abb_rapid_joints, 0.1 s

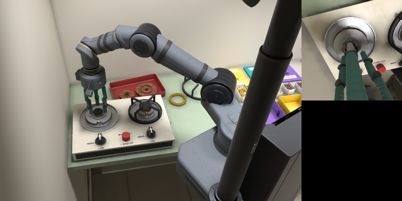R joints 14 -51 57 61 -20 72 10, 596 257 121, 0 0 -100, 13 -99 0, 51. Torso joints 794. Base. Camera -287 565 987, 62 -41 -67, -54 -84 1
MoveAbsJ [13.7,-51.2,57.1,61.5,-20.1,72.1,9.9], vmax, fine, tool0;
g_MoveTo 51.3;
Set_torso [794.1];
Set_base [0.0,0.0,0.0];

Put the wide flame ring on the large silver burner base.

MoveAbsJ [18.8,-55.0,54.0,64.1,-20.3,72.8,8.4], vmax, fine, tool0;
g_MoveTo 91.2;
Set_base [-0.1,-0.1,0.0];
